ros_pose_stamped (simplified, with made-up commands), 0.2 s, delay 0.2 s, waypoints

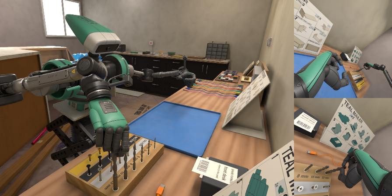R 617 -450 152, 2 -13 -99, 93 -36 6, 2, tips 18 34 107, 19 56 109, 6 45 62, -10 43 56, -22 42 50. L 563 209 211, -17 -98 -10, -98 18 0, 13, tips 18 -27 107, 17 -67 108, 6 -44 74, -10 -40 66, -21 -39 60. Base. Camera 862 -737 426, -46 83 -32, 87 49 4
right_pose: {position: {x: 0.6175, y: -0.4500, z: 0.1520}, orientation: {x: 0.823, y: 0.564, z: -0.029, w: 0.058}}
right_gripper: {position: 0.0017}
right_thumb: {thumb_x: 0.0179, thumb_y: 0.0338, thumb_z: 0.1066}
right_index: {index_x: 0.0186, index_y: 0.0557, index_z: 0.1086}
right_middle: {middle_x: 0.0063, middle_y: 0.0454, middle_z: 0.0625}
right_ring: {ring_x: -0.0101, ring_y: 0.0428, ring_z: 0.0560}
right_little: {little_x: -0.0219, little_y: 0.0422, little_z: 0.0505}
left_pose: {position: {x: 0.5627, y: 0.2090, z: 0.2111}, orientation: {x: 0.476, y: -0.568, z: 0.430, w: 0.515}}
left_gripper: {position: 0.0131}
left_thumb: {thumb_x: 0.0178, thumb_y: -0.0271, thumb_z: 0.1065}
left_index: {index_x: 0.0172, index_y: -0.0668, index_z: 0.1079}
left_middle: {middle_x: 0.0063, middle_y: -0.0436, middle_z: 0.0742}
left_ring: {ring_x: -0.0097, ring_y: -0.0403, ring_z: 0.0658}
left_little: {little_x: -0.0210, little_y: -0.0394, little_z: 0.0599}
base: {forward: 0.0000, left: 0.0000, turn_left: 0.000}

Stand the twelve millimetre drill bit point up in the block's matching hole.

right_pose: {position: {x: 0.6175, y: -0.4500, z: 0.1360}, orientation: {x: 0.824, y: 0.564, z: -0.027, w: 0.054}}
right_gripper: {position: 0.0000}
right_thumb: {thumb_x: 0.0191, thumb_y: 0.0448, thumb_z: 0.1006}
right_index: {index_x: 0.0211, index_y: 0.0447, index_z: 0.1017}
right_middle: {middle_x: 0.0063, middle_y: 0.0446, middle_z: 0.0631}
right_ring: {ring_x: -0.0102, ring_y: 0.0430, ring_z: 0.0559}
right_little: {little_x: -0.0210, little_y: 0.0414, little_z: 0.0508}
left_pose: {position: {x: 0.5633, y: 0.2088, z: 0.2108}, orientation: {x: 0.478, y: -0.568, z: 0.425, w: 0.518}}
left_gripper: {position: 0.0135}
left_thumb: {thumb_x: 0.0178, thumb_y: -0.0272, thumb_z: 0.1065}
left_index: {index_x: 0.0178, index_y: -0.0665, index_z: 0.1078}
left_middle: {middle_x: 0.0063, middle_y: -0.0437, middle_z: 0.0744}
left_ring: {ring_x: -0.0097, ring_y: -0.0403, ring_z: 0.0650}
left_little: {little_x: -0.0217, little_y: -0.0395, little_z: 0.0595}
base: {forward: -0.0001, left: -0.0005, turn_left: 0.000}
